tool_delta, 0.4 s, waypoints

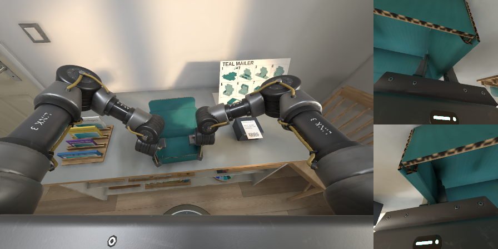R 58 644 382, -5 90 43, -99 1 -13, 9. L -155 626 353, -6 86 50, -99 0 -13, 34. Base. Head 0 53. Camera 664, 0 79 61, 100 0 0

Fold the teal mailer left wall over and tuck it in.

R500501504500498500491 L503508509499500500466 B500500500
